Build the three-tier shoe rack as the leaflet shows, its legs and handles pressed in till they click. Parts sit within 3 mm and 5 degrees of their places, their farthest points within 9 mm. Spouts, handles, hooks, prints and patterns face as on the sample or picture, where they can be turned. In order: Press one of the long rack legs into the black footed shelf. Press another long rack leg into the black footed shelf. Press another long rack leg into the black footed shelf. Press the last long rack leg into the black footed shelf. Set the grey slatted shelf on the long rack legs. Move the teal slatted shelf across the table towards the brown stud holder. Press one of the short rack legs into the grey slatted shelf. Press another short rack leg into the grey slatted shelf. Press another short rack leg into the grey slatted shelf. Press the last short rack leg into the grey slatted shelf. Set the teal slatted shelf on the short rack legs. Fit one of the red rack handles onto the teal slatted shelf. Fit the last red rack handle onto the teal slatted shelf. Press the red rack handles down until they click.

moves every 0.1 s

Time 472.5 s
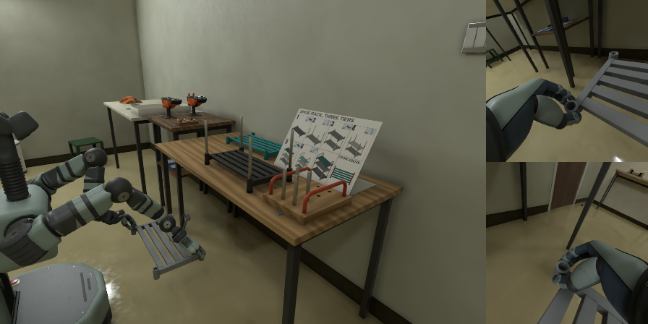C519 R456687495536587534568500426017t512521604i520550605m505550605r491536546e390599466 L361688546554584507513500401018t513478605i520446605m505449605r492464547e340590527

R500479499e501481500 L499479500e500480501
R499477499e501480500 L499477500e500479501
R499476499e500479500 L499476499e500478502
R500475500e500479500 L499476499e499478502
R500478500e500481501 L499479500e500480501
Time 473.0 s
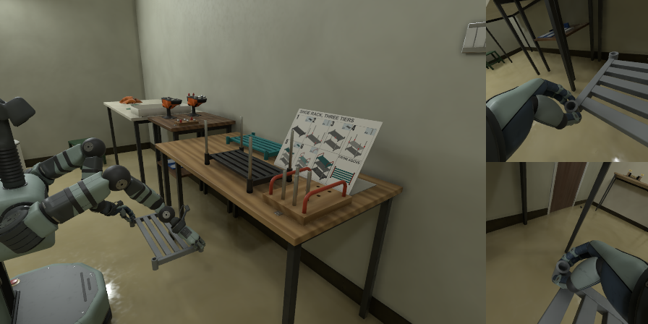C519 R456675495537587534568500426017t512521604i520550605m505550605r491536546e390587466 L361676546554584507513500401018t513478605i520446605m505449605r492464547e340579527

R500479500e500481501 L499479500e500480501
R499478500e500481501 L499478500e500479501
R499478499e501481500 L499478500e500480501
R499477499e501480500 L499477500e500479502
R499476499e500479500 L499476499e499478502
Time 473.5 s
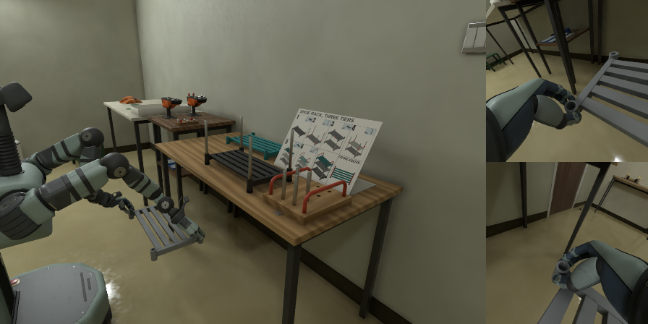C519 R456664495537587534568500426017t512521604i520550605m505550605r491536546e390576466 L361665546554584507513500401018t513478605i520446605m505449605r492464547e340567527

R500478500e500481501 L499478500e500479501
R500477500e500480501 L499477500e500478501
R499477500e500479500 L499477500e500478501
R499476499e500479500 L499478500e500479502
R499478499e501481500 L499480499e501481502
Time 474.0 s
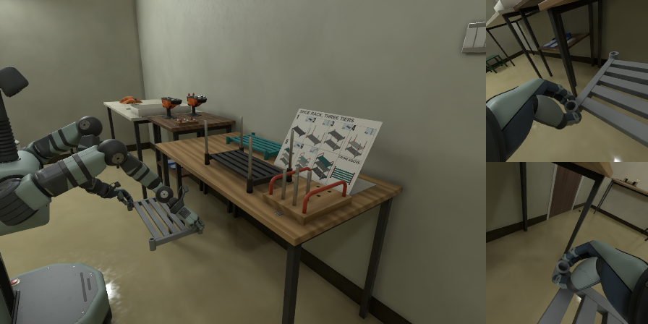C519 R456652495537587534568500426017t512521604i520550605m505550605r491536546e390564466 L361653546554584507513500401018t513478605i520446605m505449605r492464547e340556527

R500482500e501484501 L499482499e502484501
R500486500e501488502 L499485500e502487501
R499490500e501492501 L499490500e501492501
R499492500e500496500 L499494500e500495501
hold
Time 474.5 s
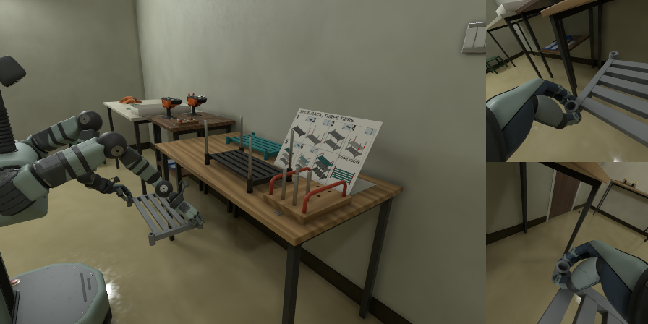C519 R456647495537587534568500426017t512521604i520550605m505550605r491536546e390558466 L361648546554584507513500401018t513478605i520446605m505449605r492464547e341550527

hold
hold
hold
R500497499 L499497499
R500494499e500497501 L499494499e499495502
R499490500e500493501 L499490500e500492502
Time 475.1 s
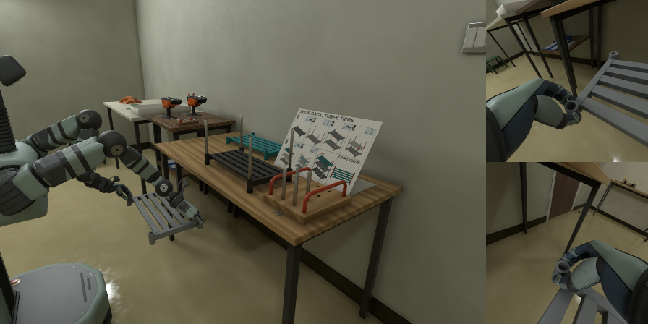C519 R456646495537587534568500427017t512521604i520550605m505550605r491536546e390557466 L361647546554584507513500401018t513478605i520446605m505449605r492464547e341549527

R499487500e500490501 L499487500e500488502
R499484499e501487500 L499484500e500485502
R499480499e501483500 L499481500e500482502
R499476500e500480500 L499477500e499479502
R499474500e499478500 L499474499e498476502
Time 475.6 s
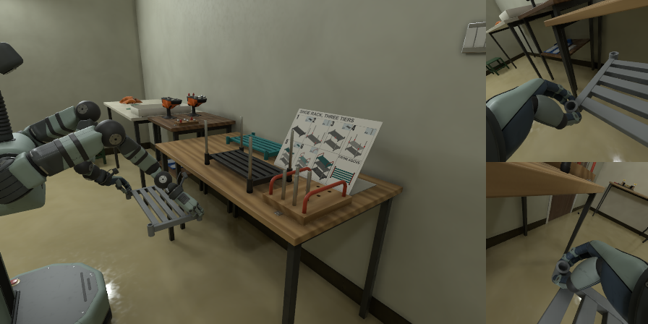C519 R456638495537587534568500426017t512521604i520550605m505550605r491536546e390548466 L361638546554584507513500401018t513478605i520446605m505449605r492464547e340540527

R499472500t504517495i498495498m499489494e499476500 L499471499e496472502
R499474500e500478500 L499474500e498475502
R499476500e500479500 L499477500e500478502
R499477499e500479500 L499477499e500478501
R499476499e500479500 L499477499e499478501
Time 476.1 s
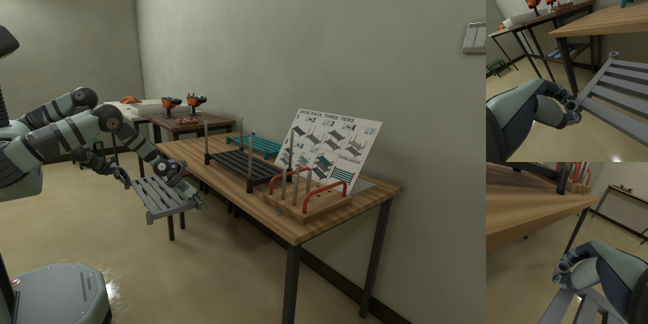C519 R456623495537587534568500427017t512521604i519550605m504550605r491536546e390535466 L361624546554584507513500401018t513478605i520446605m505449605r492464547e340526527

R499478499e500481501 L499479499e500480502
R499478500e500481501 L499478500e500480502
R499477500e501480501 L499477500e500478502
R499476500e501479500 L499476500e499477502
R499475499e500479500 L499476499e499477502
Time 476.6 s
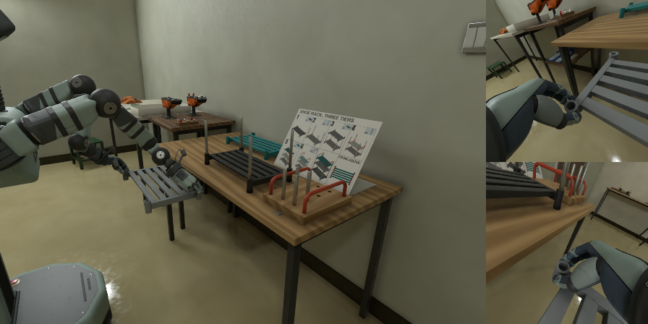C519 R456612495537587534568500427017t512521604i519550605m504550605r491536546e390523466 L362612546554584507513500401018t513478605i520446605m505449605r492464547e340515527

R499477500e500480501 L499478499e499479502
R499479500e500482501 L499479500e500480502
R499477500e501481500 L499478500e499479502
R499478499t503517495e501482500 L499479499e500480501
R499478499e500481501 L498478499e500480502
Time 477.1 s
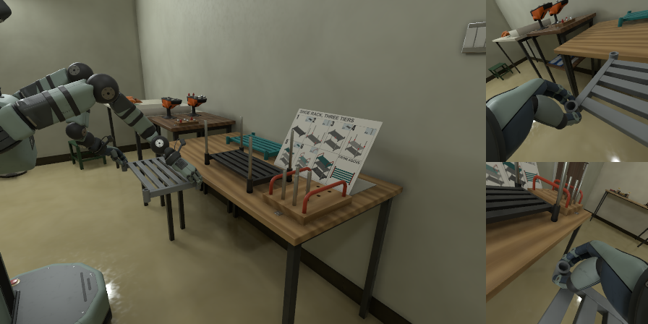C519 R456600495537587534568500427017t512521604i519550605m504550605r491536546e390512466 L362601546554584507513500401018t513478605i520446605m505449605r492464547e340504527

R499478500e500481501 L498478500e500479502
R499476500e500480501 L499477500e499478502
R499478499e500481500 L499478499e500479502
R499477499e500481500 L499478499e499479502
R499480500e501483501 L499480500e500481502
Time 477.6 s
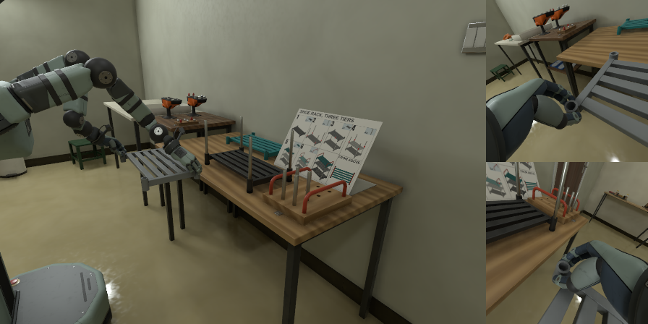C519 R456589495537587534568500427017t512521604i519550605m504550605r491536546e390501466 L362590546554584507513500401018t513478605i520446605m505449605r492464547e340492527

R499478500e500481501 L498478500t500481494m500507497r500499500e500479502
R499476500e500480501 L498477499e500478502
R499476499e500480500 L498478499e500479502
R499478499e501482500 L499479499e500480502
R499478499e501481501 L499478500e499479502
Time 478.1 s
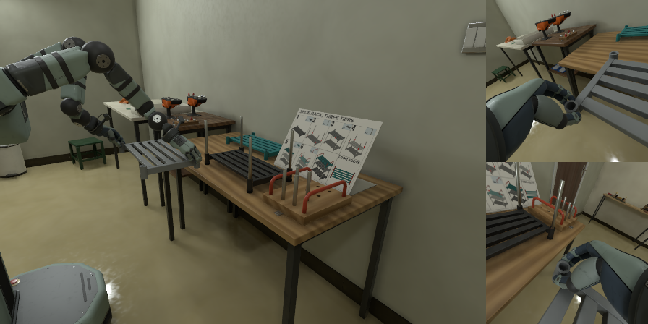C519 R456578495537587534568500427017t512521604i519550605m504550605r491536546e390489466 L362578546554584507513500401018t513478605i520446605m505449605r492464547e340481527

R499478499e500481501 L499478500e499479502
R499478500e500481501 L498478500e499479502
R499478500e501482501 L498478499e500480502
R499477499t502517495e501481501 L498477499e500479502
R499477499e501480501 L499478500e500479502
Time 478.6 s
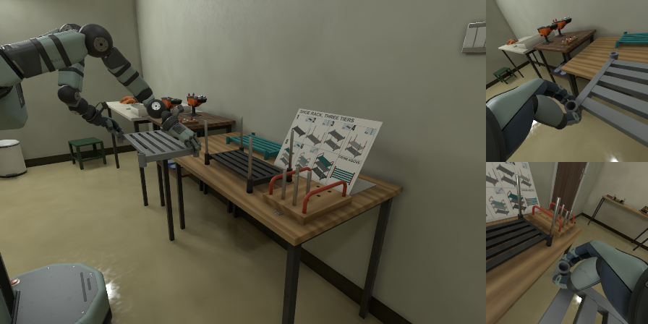C519 R456566495537587534568500427017t512521604i519550605m504550605r491536546e390478466 L362567546554584507513500401018t513478605i520446605m505449605r492464547e340470527

R499479499e501482501 L499480500e501481502
R498483500e501485502 L498484499e503485502
R499487500e501489502 L498487499e502488502
R499491500 L499491500e500492502
R499494499 L499494500
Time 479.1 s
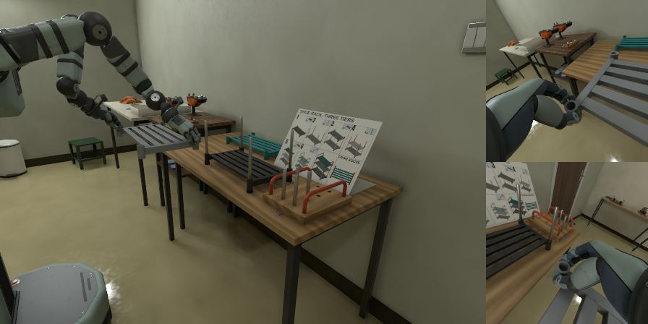C519 R456560495537587534568500427017t512521604i519550605m504550605r491536546e390470466 L362560546554584507513500401018t513478605i520446605m505449605r492464547e341462527

hold
hold
hold
hold
R499486500 L498487500
R499473501 L498474501
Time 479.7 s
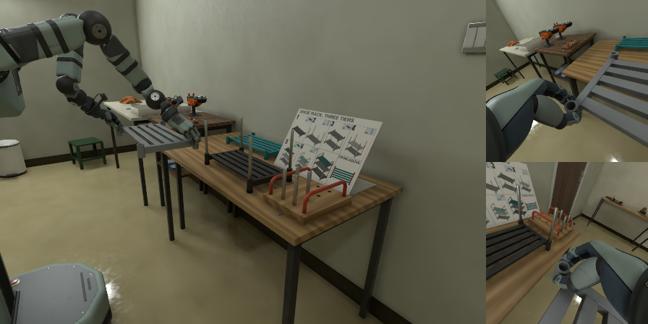C519 R457558495536587534568500427017t512521604i519550605m504550605r491536546e390468466 L362558546554584507513500401018t513478605i520446605m505449605r492464547e340460527

R499462505 L498463505
R499457510 L498457509
R500457516 L499458515
R501461519 L500462519
R501468519 L500468519
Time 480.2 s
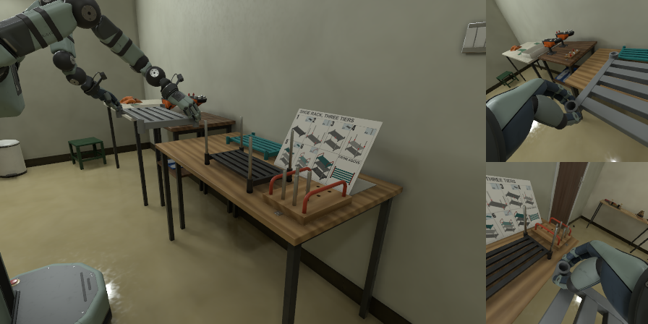C519 R457538501537587534568500426017t511521604i519550605m504550604r491536546e384458465 L362538552554584507513500401018t513478605i520446605m505449605r492464547e322441536

R500475516 L500475515e472487520
R500485508 L499485508e484495513
hold
hold
R500498498
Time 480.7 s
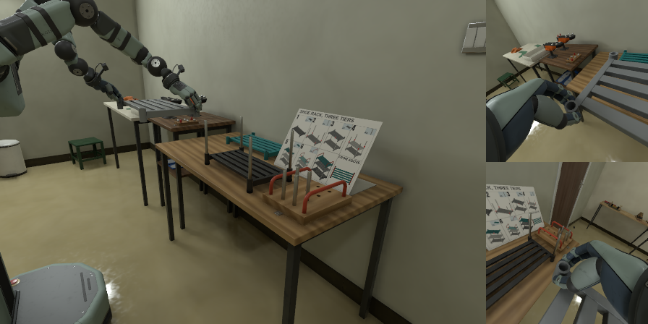C519 R457531506536587534568500427017t511521604i519550605m504550604r491536546e382457467 L362532556554584507513500401018t513478605i520446605m505449605r492464547e314437541

B501500500
B505497500
B512493499
B520488498
Lt501481494 B528483497
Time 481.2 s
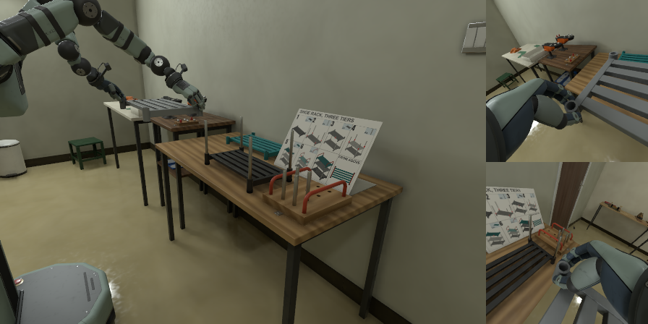C519 R461530506537587534568500426017t511521604i519550605m504550604r491536546e387457467 L367532557554584507513500401018t513478605i520446605m505449605r492464547e319438541

B535478497
B541475497
B546472496
B549470495
B552468495
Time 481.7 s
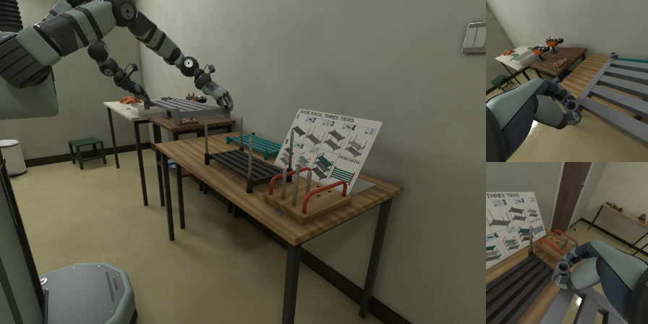C519 R489531505537587533567500425017t511521604i519550605m504550604r491536546e413457467 L395532556554584506512500401018t513478605i520446605m505449605r492464547e347437541

B553468496
B551468496
B549469495
B546471496
B541476496
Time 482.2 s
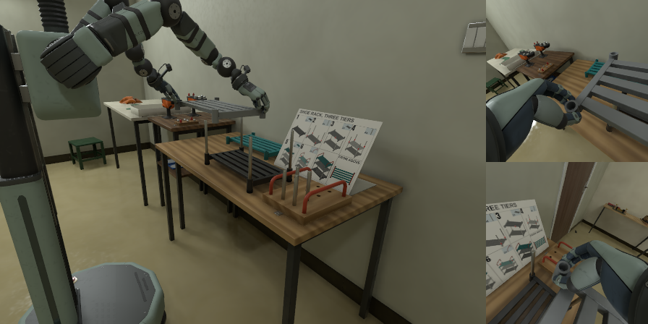C519 R522531502537587533565500424017t511521604i519550605m504550604r491536546e445457465 L429532555554584505510500400018t513478605i520446605m505449605r492464547e380437541

B536479497
B528483497
B520487499
B512492499
hold
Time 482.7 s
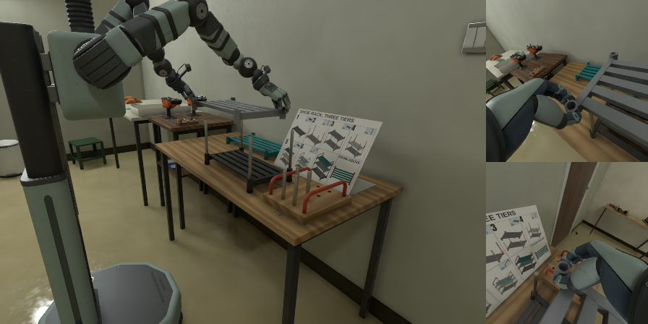C519 R539531501538587533565500424017t511521604i519550605m504550604r491536546e461456465 L446532555554584505509500400018t513478605i520446605m505449605r492464547e396437541

hold
hold
hold
hold
hold
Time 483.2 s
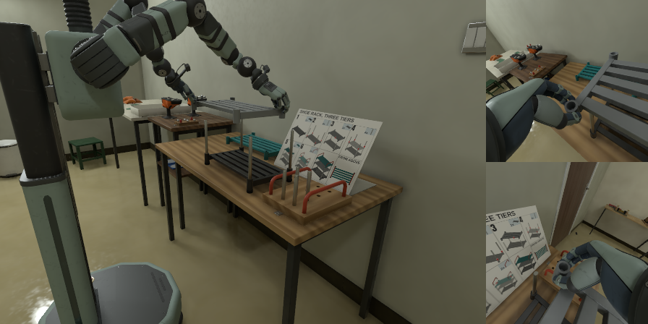C519 R538531501538587532565500424017t511521604i519550605m504550604r491536546e461457465 L445532555554584505509500400018t513478605i520446605m505449605r492464547e397437541

hold
hold
hold
hold
R507499505 L506499504
